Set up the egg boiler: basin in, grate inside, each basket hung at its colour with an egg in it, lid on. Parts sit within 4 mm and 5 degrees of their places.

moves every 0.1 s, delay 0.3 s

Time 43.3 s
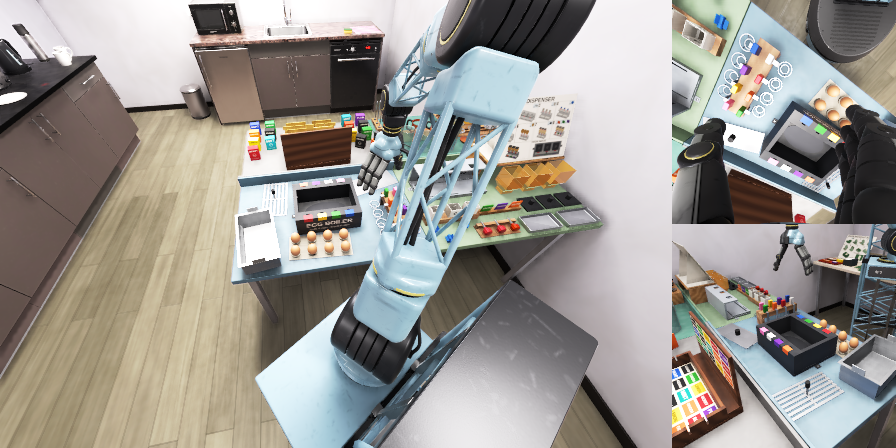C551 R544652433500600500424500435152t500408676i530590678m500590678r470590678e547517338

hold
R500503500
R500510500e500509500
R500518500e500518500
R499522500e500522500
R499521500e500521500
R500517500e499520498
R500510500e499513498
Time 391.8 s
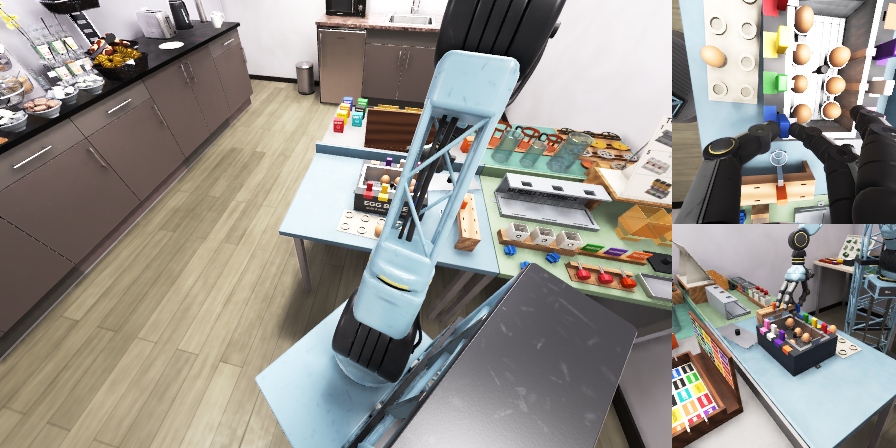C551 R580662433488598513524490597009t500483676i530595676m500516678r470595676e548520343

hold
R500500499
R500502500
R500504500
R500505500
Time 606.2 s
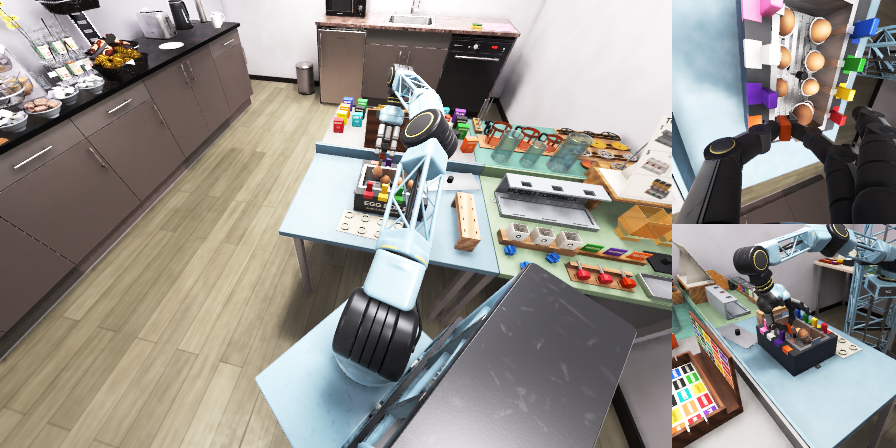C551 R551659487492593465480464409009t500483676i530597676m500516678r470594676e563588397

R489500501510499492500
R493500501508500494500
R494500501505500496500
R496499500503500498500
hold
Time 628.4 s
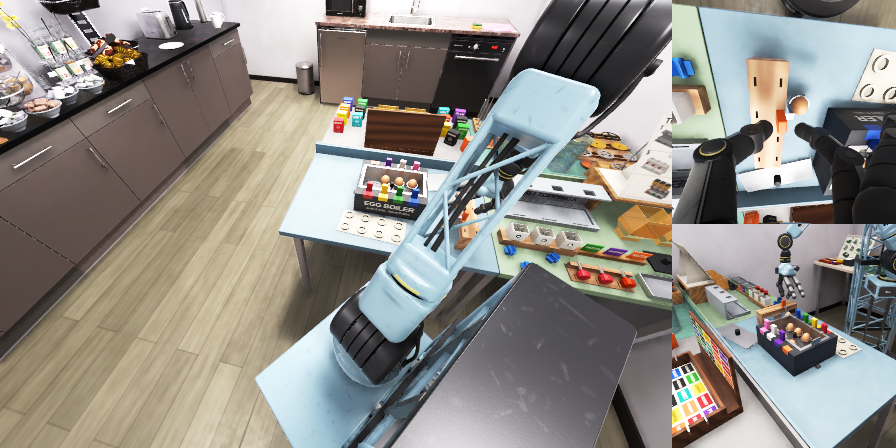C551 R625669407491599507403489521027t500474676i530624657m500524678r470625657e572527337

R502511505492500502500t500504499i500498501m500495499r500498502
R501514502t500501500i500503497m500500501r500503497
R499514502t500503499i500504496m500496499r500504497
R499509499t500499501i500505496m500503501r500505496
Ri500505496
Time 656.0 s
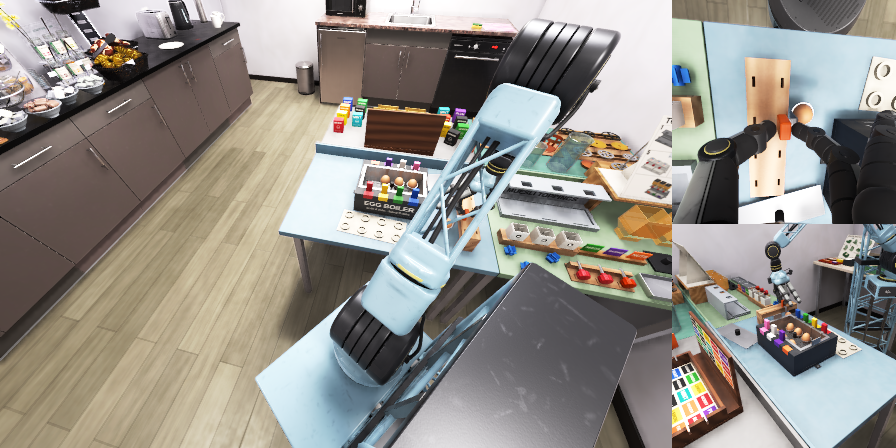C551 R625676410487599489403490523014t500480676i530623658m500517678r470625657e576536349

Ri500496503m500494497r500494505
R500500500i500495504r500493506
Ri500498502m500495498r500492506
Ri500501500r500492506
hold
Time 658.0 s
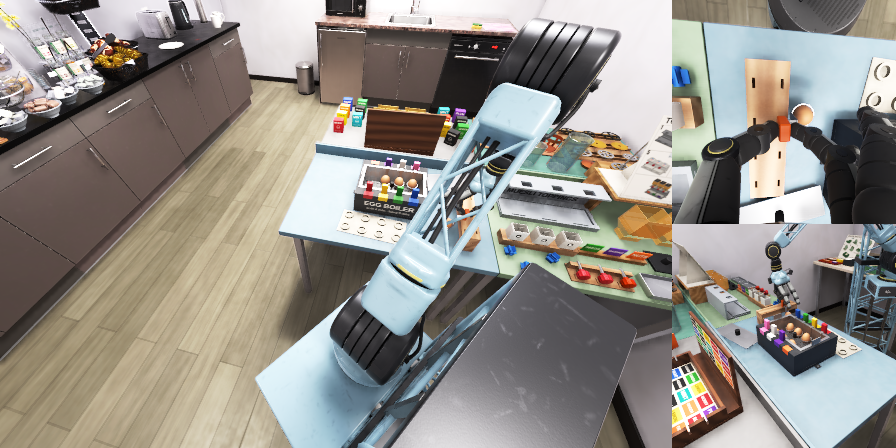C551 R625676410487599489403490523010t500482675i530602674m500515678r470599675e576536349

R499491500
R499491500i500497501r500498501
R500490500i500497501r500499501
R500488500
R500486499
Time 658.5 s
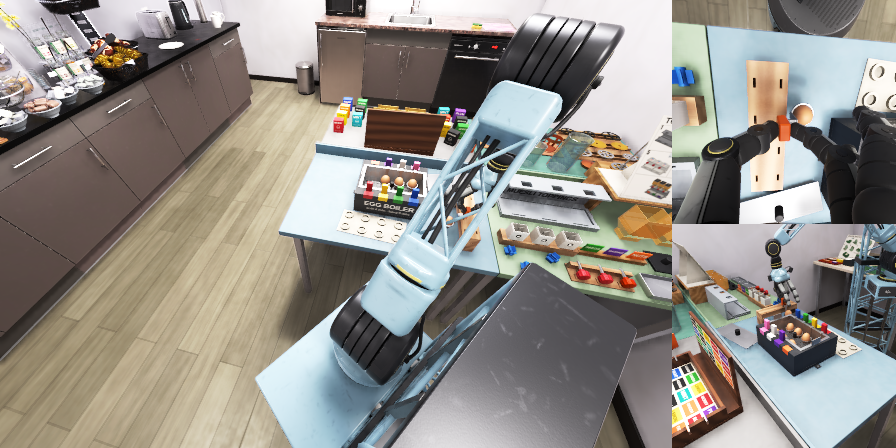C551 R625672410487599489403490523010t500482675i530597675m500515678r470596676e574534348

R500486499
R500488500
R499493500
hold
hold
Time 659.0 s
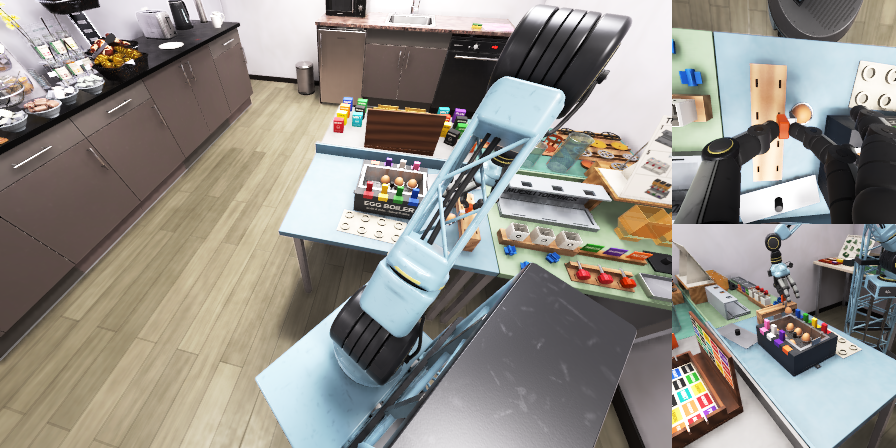C551 R625666410487599489403490523010t500482675i530595676m500515678r470595677e572531345

hold
hold
R500498503497500500500
R499497505494501499500
R497496509492501497500
R496495510490500496500
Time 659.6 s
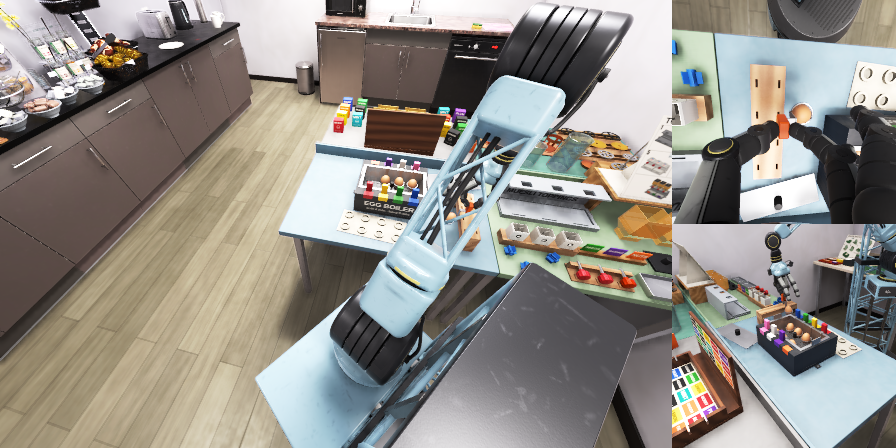C551 R625664411487598486403491524010t500482675i530595676m500515678r470595677e572532346

R496493512487500496500
R496493514485500496500
R496494513486500497500
R497495510488500497500
R498496507491500498500
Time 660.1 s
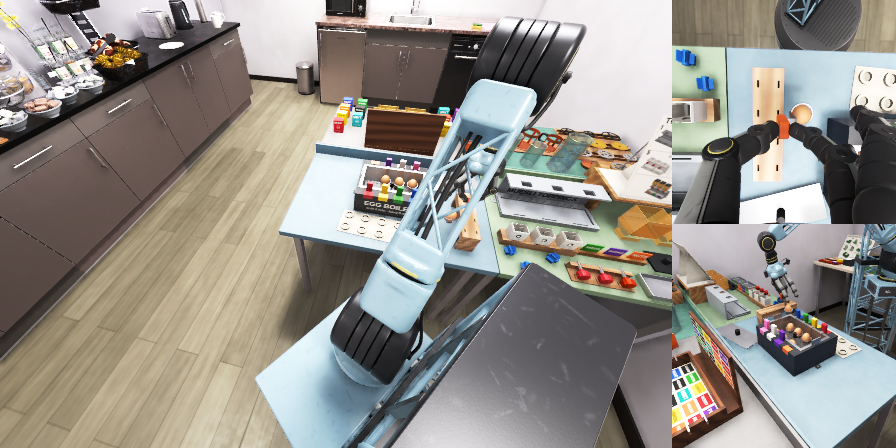C551 R623661416494594465403503525010t500482675i530595676m500515678r470595677e568538358

R498497505494499499500
R499498502497499499500
hold
hold
hold
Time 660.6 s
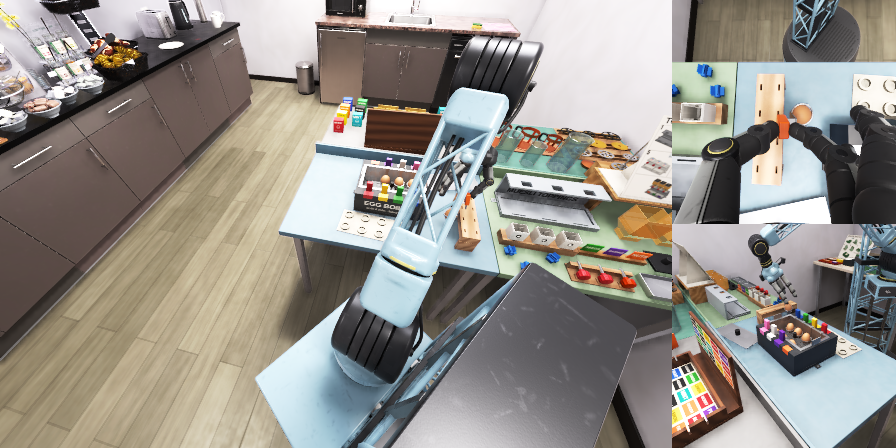C551 R623660419497589454403509524010t500482675i530595676m500515678r470595677e566544366

R500500498502500501500
R501499495505501502500
R502498492508501502500
R503499490510500503500
R503499490511500503500
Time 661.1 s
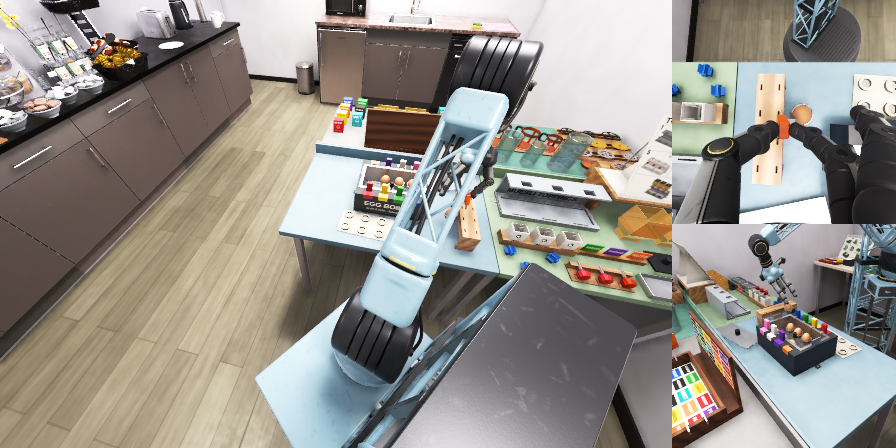C551 R623660418495591459403506525010t500482675i530595676m500515678r470595677e567543364

R503499490511500503500
R502498493508500503500
R501499495506500502500
R501500497
hold
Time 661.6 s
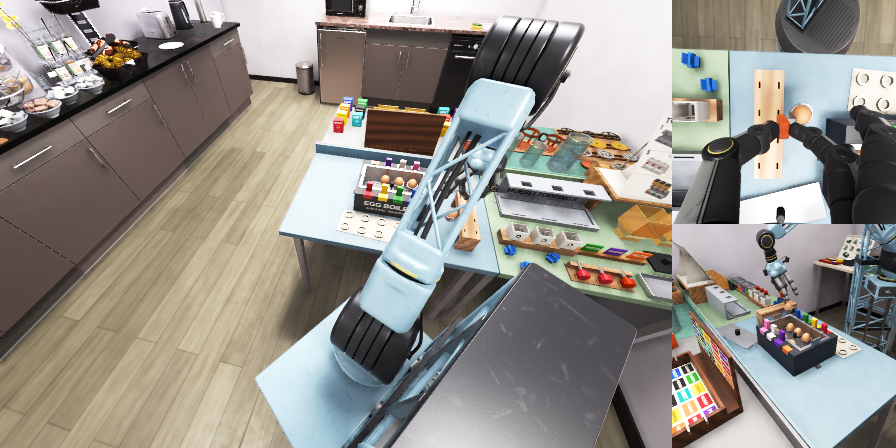C551 R624659414490596475403497525010t500482675i530595676m500515678r470595677e569535353

hold
hold
hold
hold
R499499502499500499500
R497499503497500497500
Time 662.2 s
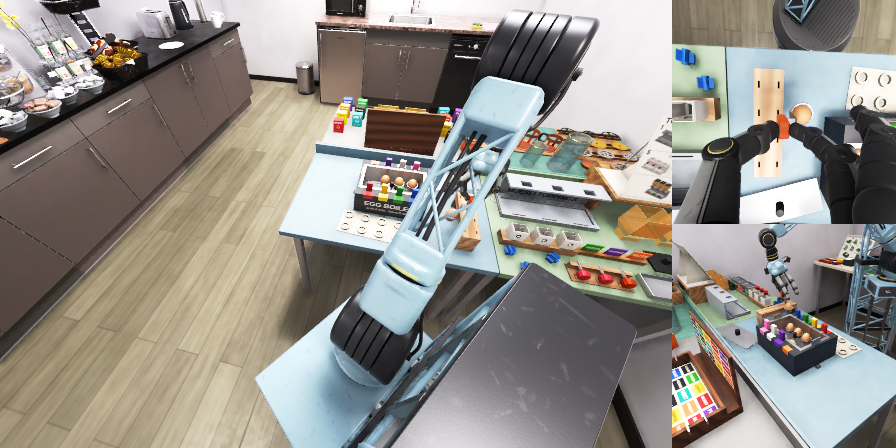C551 R624660413490597477403496525010t500482675i530595676m500515678r470595677e569534352

R494499505495500495500
R493499507493500493500
R492499508491500491500
R491500509490500491500
R491500510490500491500
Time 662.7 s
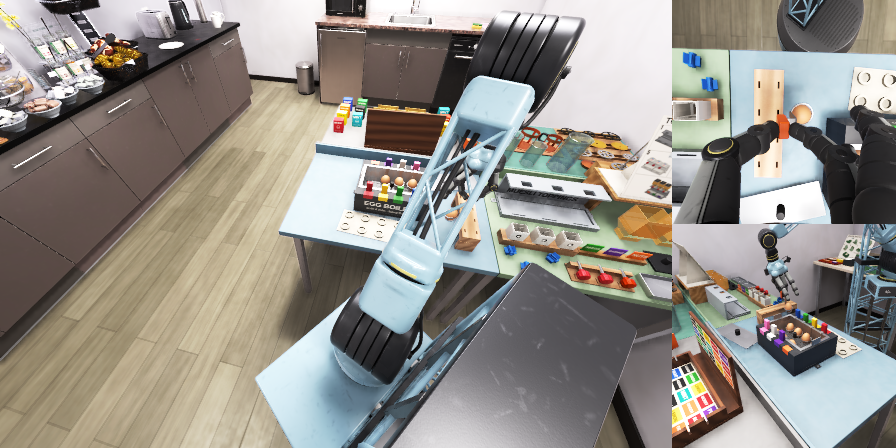C551 R623659415496595470403504525010t500482675i530595676m500515678r470595677e565535356

R491499510490499491500
R492500508490499492500
R494499507492499493500
R496500505494499495500
R496499503496500497500
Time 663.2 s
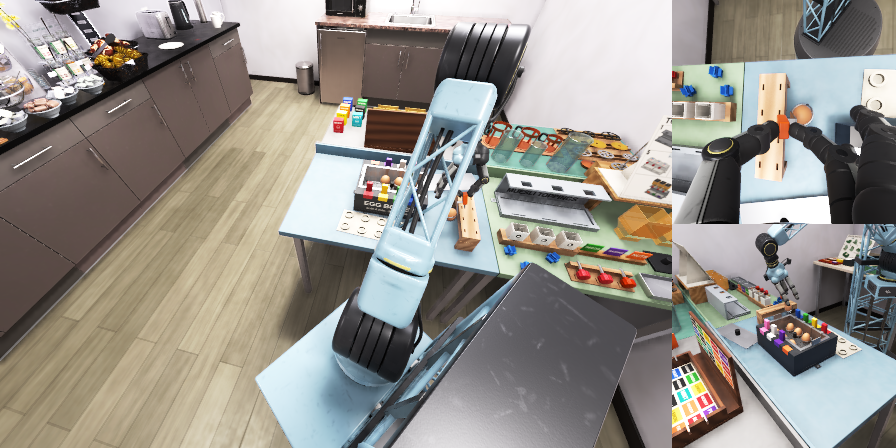C551 R619659419512588454405524522010t500482675i530595676m500515678r470595677e557540367

hold
R499500500
hold
R500500500
R501500498501500501500
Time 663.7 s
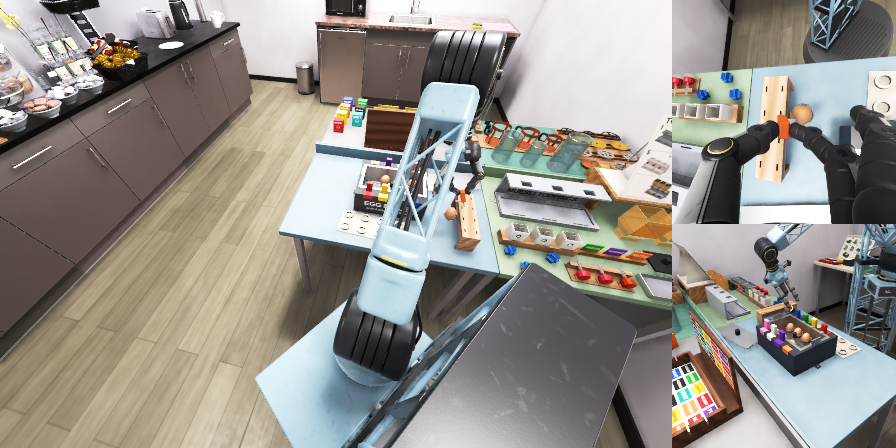C551 R617659421516584448407530520010t500482675i530595676m500515678r470595677e554543371

R503500496503500502500
R505500494506500504500
R506499493508501506500
R508499491510501508500
R509500490511500509500
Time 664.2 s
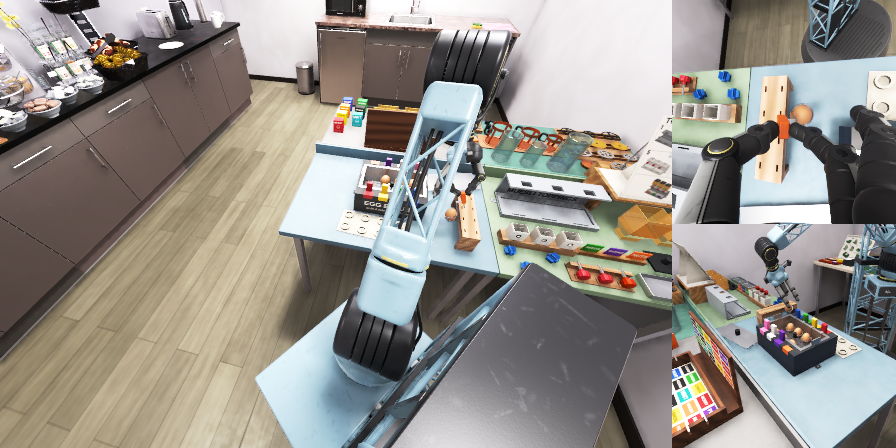C551 R618659420514587452406526521010t500482675i530595676m500515678r470595677e556541368

R509500489512500509500
R508500489511500509500
R507500491509500508500
R507501492508500507500
R505500494506500506500
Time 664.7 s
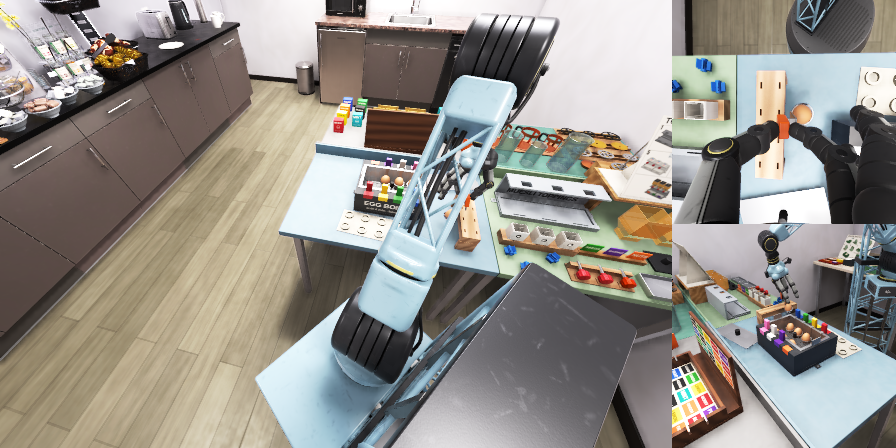C551 R622660415499595470403507525010t500482675i530595676m500515678r470595677e564534356

R503499495504500504500
R501500498
R500500500
hold
hold
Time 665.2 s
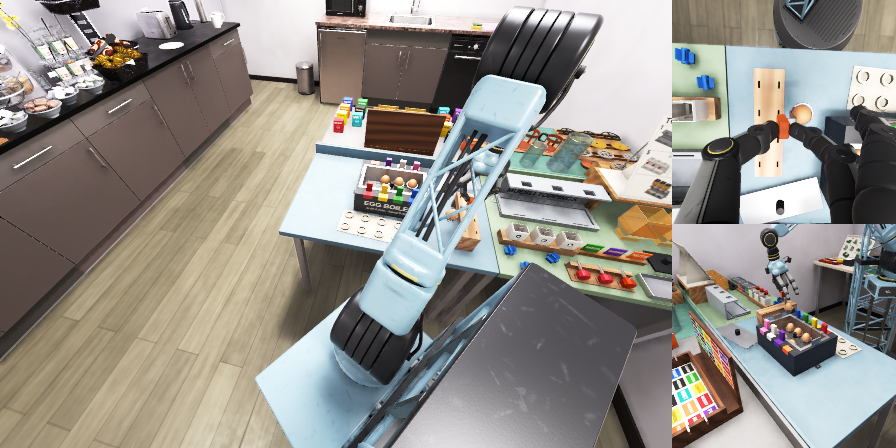C551 R624660412491597479403496525010t500482675i530595676m500515678r470595677e569532350

hold
R501504497503500501500
R502509495506500502500
R503511493507500503500
R501510494507500503500
R501506496
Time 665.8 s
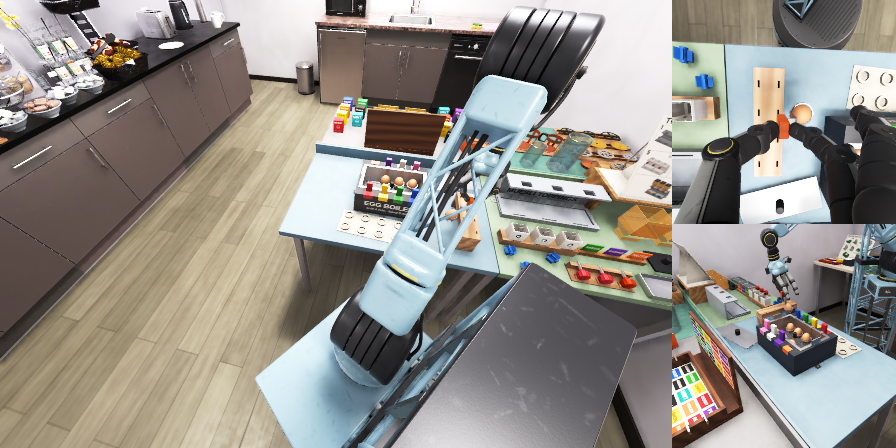C551 R625661412490598481403494524010t500482675i530595676m500515678r470595677e570532348

hold
hold
R500504500
R500508499501500500500
R500510499
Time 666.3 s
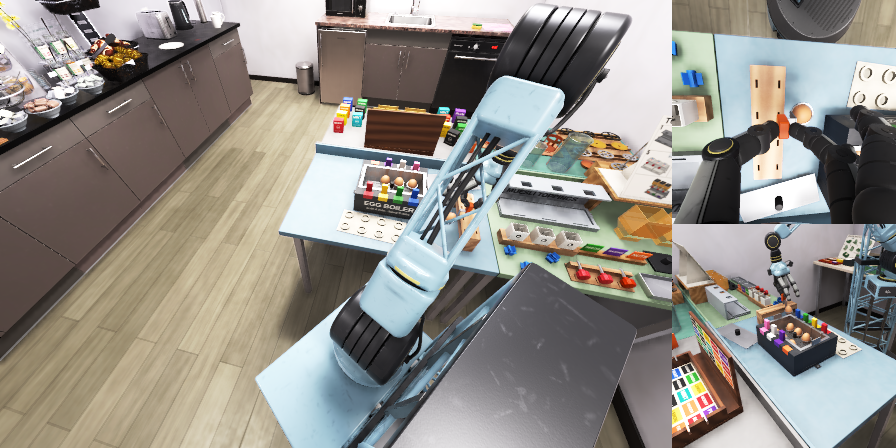C551 R625665410487598489403490524010t500482675i530595676m500515678r470595677e572531345

R500508499
R499505499
hold
hold
R500499500
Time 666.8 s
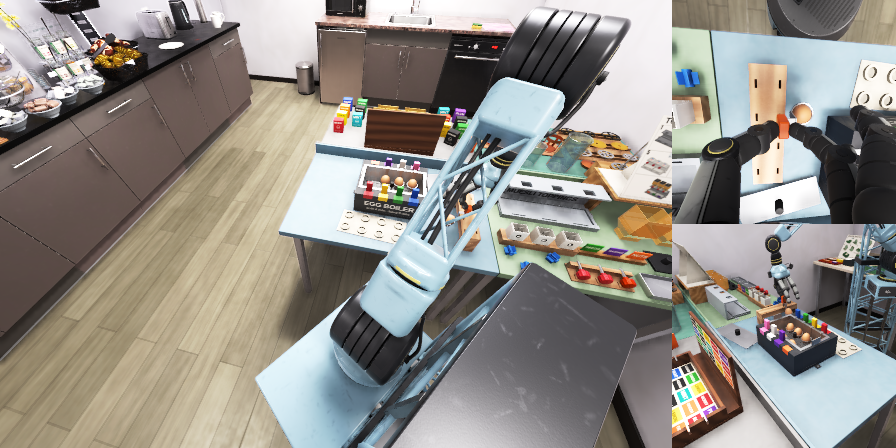C551 R625669410487599489403489524010t500482675i530595676m500515678r470595677e573533346

hold
R500501500
R500503500
R500505500
R500505500
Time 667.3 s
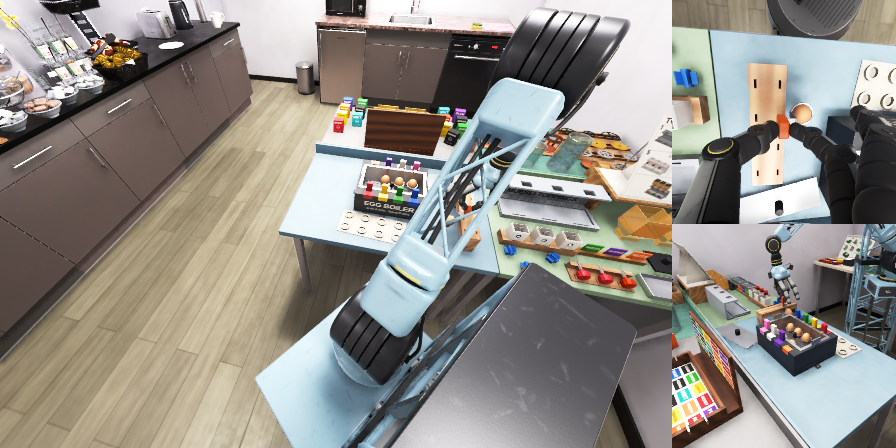C551 R625669410487599489403490524010t500482675i530595676m500515678r470595677e573533346

R500504500
R500503500
R499504500
R499504499
R500504500
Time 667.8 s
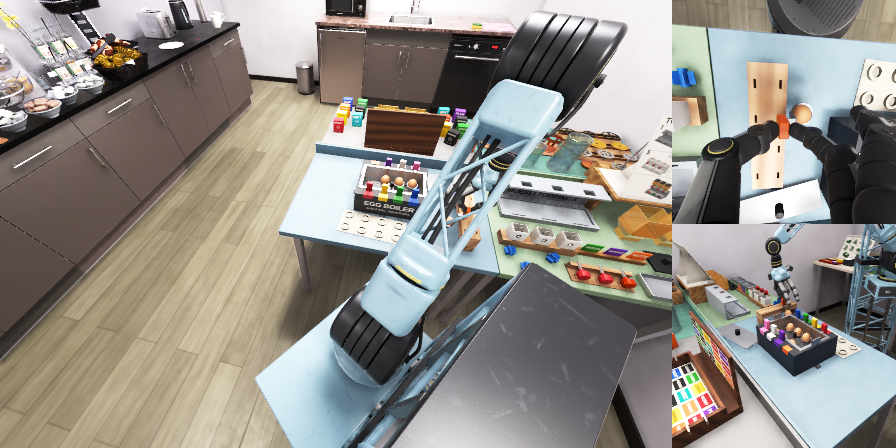C551 R625672410487599489403490524010t500482675i530595676m500515678r470595677e574534347

R500504500
R500504500
R500504500
R500503500
R499499500
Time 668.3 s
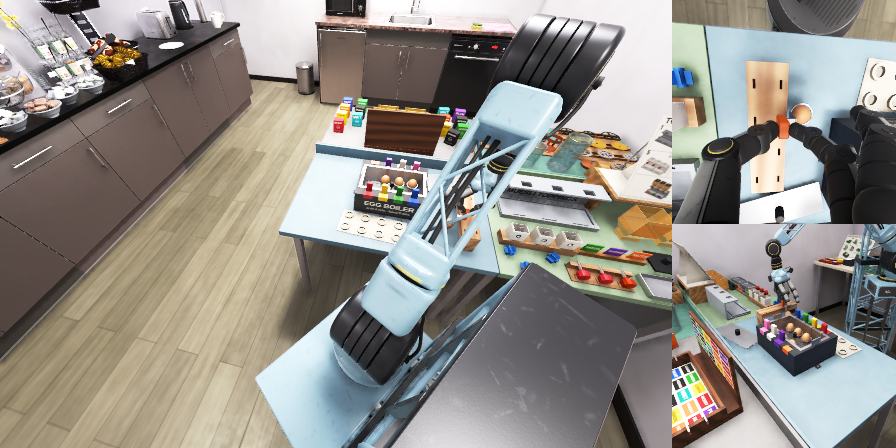C551 R625674410487599489403490524010t500482675i530595676m500515678r470595677e575535348

R499499499
hold
hold
hold
hold
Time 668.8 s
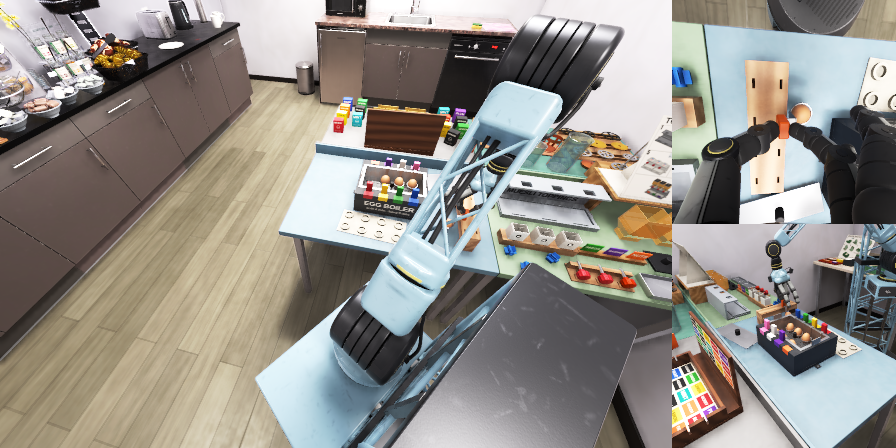C551 R625674410487599490403490524009t500483675i530595676m500515678r470595677e575535348

Rt500508497m500485494
Rt500502500m500496499
Rt500499500m500501500
hold
Rt500499499m500500499
Rt500499500m500500499
Rt500498500m500502500
Rt500498500m500502500
Rt500498500
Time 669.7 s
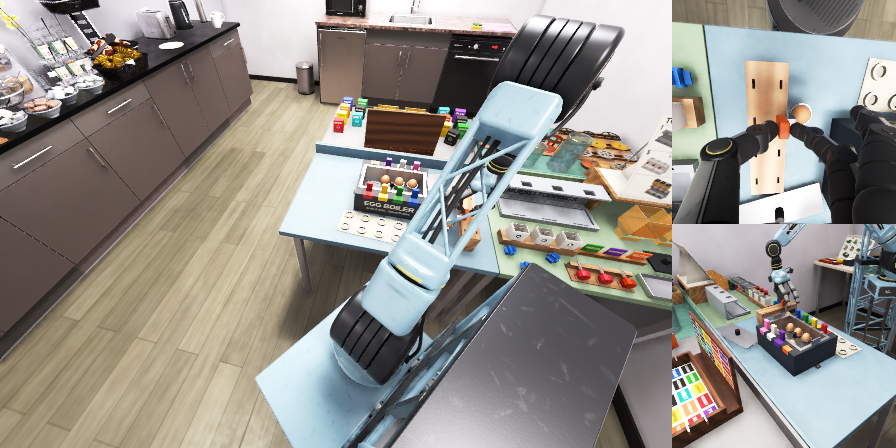C551 R625674410487599489403490524014t500480675i530595676m500518678r470595677e575535348

Ri500507497r500507496
Ri500518490m500501500r500517491
Ri500520488r500517490
Ri500518488r500516490
R500497500t500499500i500513490m500501500r500512491
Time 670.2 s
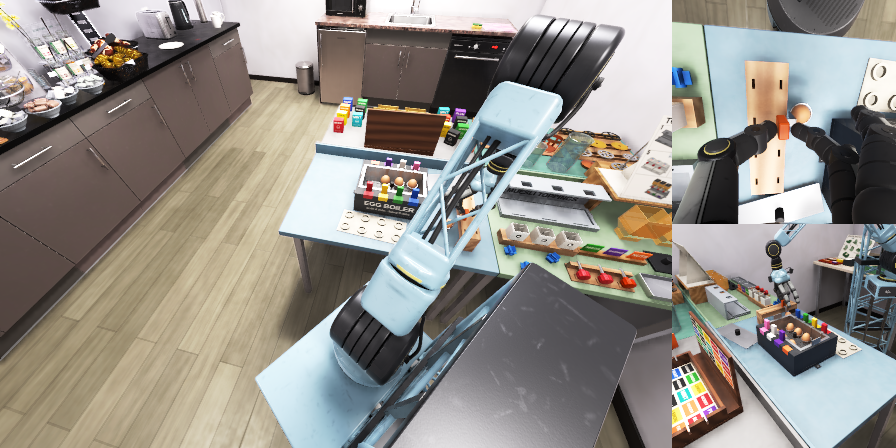C551 R625675410487599489403489524018t500478675i530606671m500520678r470606671e575535348

R500489500t500498501i500510493r500512491
R499483498503499499500i500506495r500508493
R498482493510500497500i500504497
R498485489517500496500r500503497
R497492485521500496500r500504496
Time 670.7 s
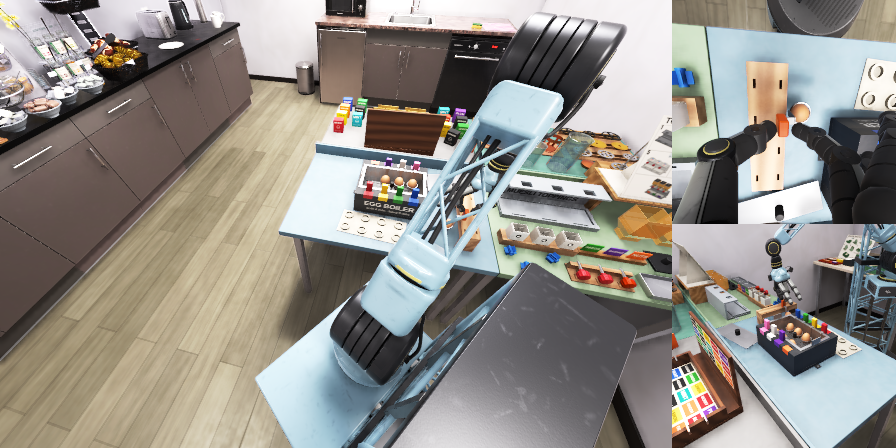C551 R625671409487599491403490523020t500477676i530623658m500521678r470622659e573532346

R497497486522500496500e493478459
R498499488518501496500e493484470
R499499492511501497500r500503497
R499501496505500499500
hold
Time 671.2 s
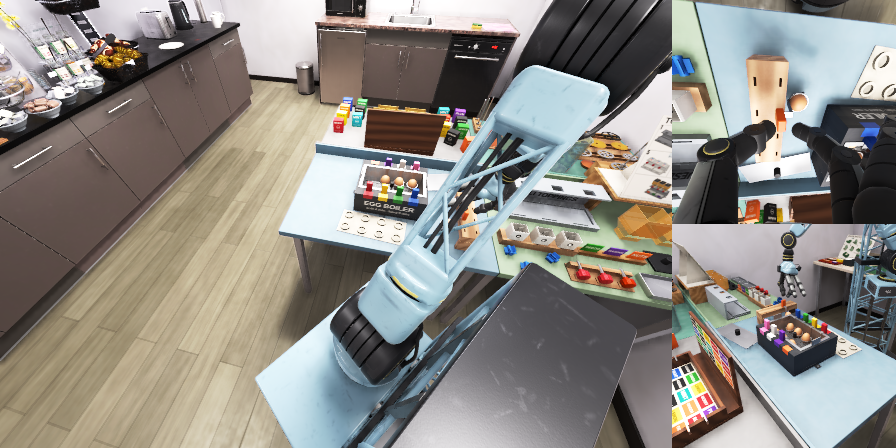C551 R624667404496596526403490520021t500477676i530625657m500521678r470621660e569521327

hold
Rr500503497
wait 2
R499495501499496500500t500498500m500503500r500503497
R498491503498491500500t500494500m500506500
R496492505495484499500t500491500m500509500r500503497
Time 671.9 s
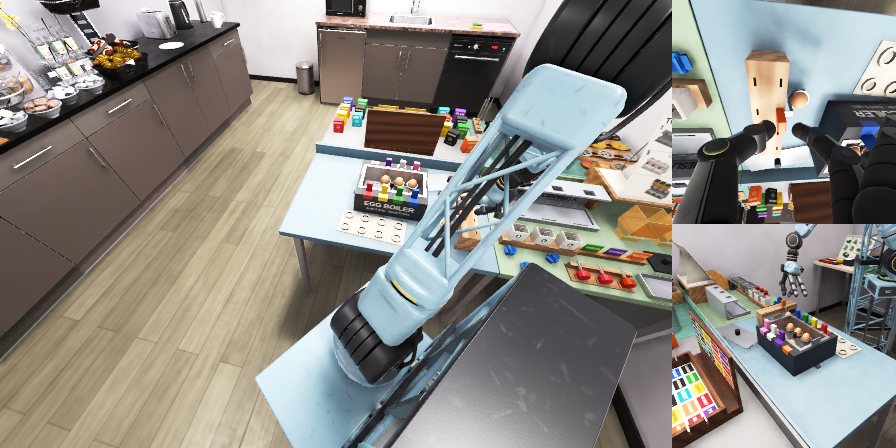C551 R624667403496596529403490520021t500477676i530625657m500521678r470620662e569520324

R494496506493477499500r500503497
R493498508491472498500r500503497
R492499509491470496500r500503497
R491500509491469495500r500504496
R490500509491469494500
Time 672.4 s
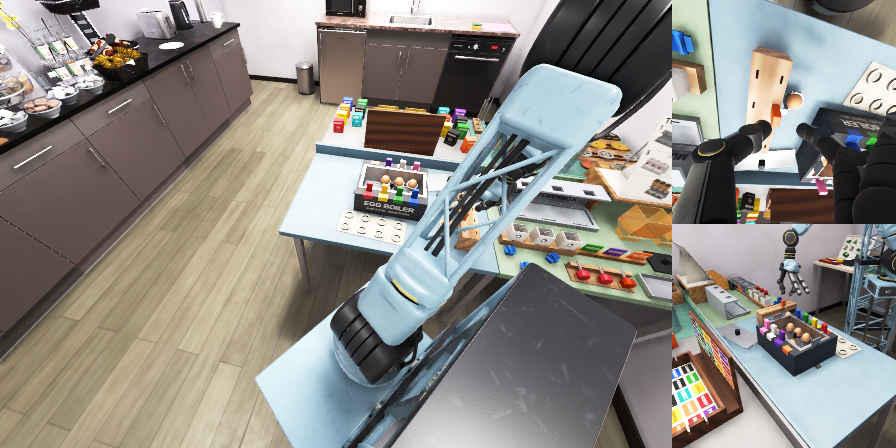C551 R622664405490598519401492492037t500469676i530625657m500529678r470617664e570521327

R490501509492469493500r500506495
R490503509493469493500
R491516507494470492500e501507513
R492531506495472492500r500505496e513512510
R494542504497481495500r500505496e521517511
